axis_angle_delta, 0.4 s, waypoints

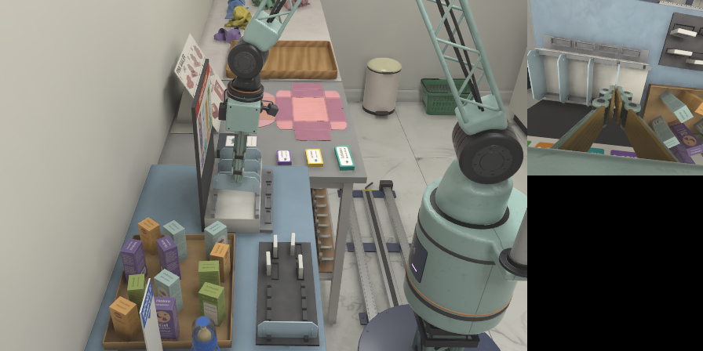R 638 -84 129, 10 0 -99, 0 100 0, 1. Camera 556 1067 914, 1 -83 -56, -100 -1 0

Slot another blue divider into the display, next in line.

position: 0.0 -0.1 -1.1; rotation: -0.41 0.36 0.84 0.1; gripper: 0.0
